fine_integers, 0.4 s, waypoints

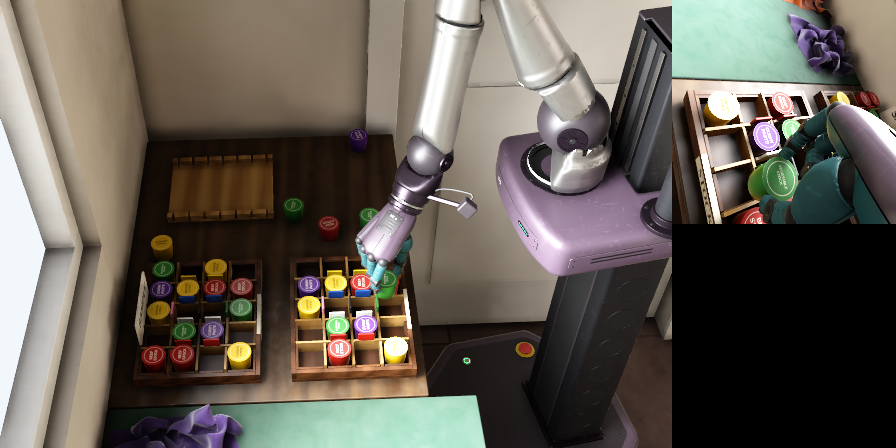R 378 55 106, 1 -1 -100, 81 59 0, 22, tips 15 21 124, 15 72 125, 7 44 67, -10 42 59, -22 40 54. Base. Camera 687 1018 1287, -15 -68 -72, -98 22 0
37796,5542,10562,14190,27887,-87,2185,1549,2099,12393,1545,7178,12520,665,4390,6678,-1045,4195,5933,-2186,4045,5373,0,0,0

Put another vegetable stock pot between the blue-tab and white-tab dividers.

37076,6091,9664,13320,28399,-138,693,1504,2660,12314,1600,6630,12435,662,4388,6731,-1059,4211,5920,-2158,4043,5360,3,-21,0
